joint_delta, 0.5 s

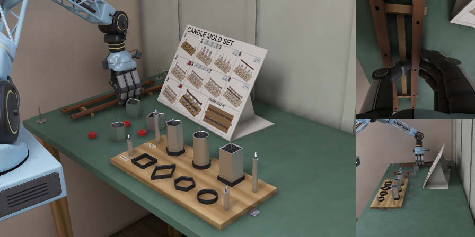R joints -62 59 -34 77 31 56 108, 659 519 28, 1 -8 -100, 9 -99 8, 14, tips 0 -20 175, 30 18 177, 0 18 177, -30 18 178. Torso joints 518. Base. Camera -111 -983 719, 50 75 -43, 82 -57 -5

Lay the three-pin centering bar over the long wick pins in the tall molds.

R498455493526478514472486t500518492i500490497m500490496r500491497 B500500500
